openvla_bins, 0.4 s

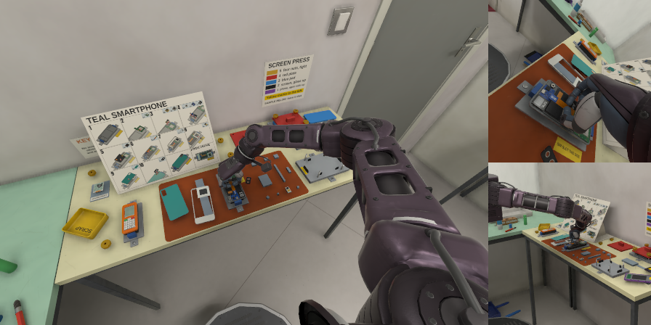R -45 77 671, 0 66 75, -94 26 -22, 0, tips 15 28 91, 16 43 92, 5 37 57, -8 35 51, -17 34 46. Base. Head -20 49. Camera 581, 0 -66 -75

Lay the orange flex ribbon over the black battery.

128 128 128 128 128 128 27 127 120 129 126 141 130 128 128 132 128 127 130 128 128 129 128 128 128 128 128
